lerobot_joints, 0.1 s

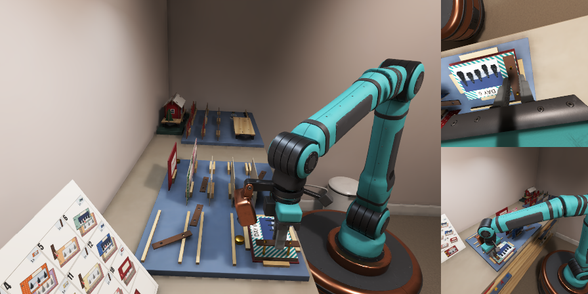R joints 53 8 99 0 73 41, 458 -534 79, 0 0 -100, 100 -8 0, 19. Base. Camera 970 -741 532, -92 10 -38, 9 99 5
{"j1.pos": 53.3, "j2.pos": 7.7, "j3.pos": 99.4, "j4.pos": -0.1, "j5.pos": 72.6, "j6.pos": 41.2, "grip.pos": 17, "forward.pos": 0.0, "left.pos": 0.0, "turn_left.pos": 0.0}

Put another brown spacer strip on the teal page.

{"j1.pos": 53.3, "j2.pos": 8.3, "j3.pos": 101.4, "j4.pos": -0.1, "j5.pos": 70.0, "j6.pos": 41.2, "grip.pos": 13, "forward.pos": -0.1, "left.pos": -0.1, "turn_left.pos": 0.0}
